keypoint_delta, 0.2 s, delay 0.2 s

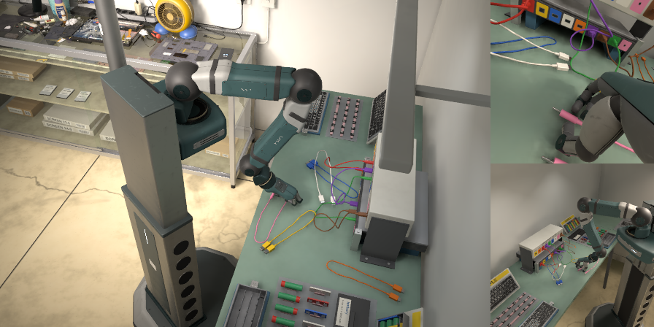R 162 1259 1124, 17 94 29, 87 0 -50, 10, tips 17 29 106, 18 65 108, 6 44 74. Base. Camera 1255, 0 69 72, 100 0 0

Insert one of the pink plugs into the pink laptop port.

R500500500508500496492500504t500505500i501492500m500500501 B500500500
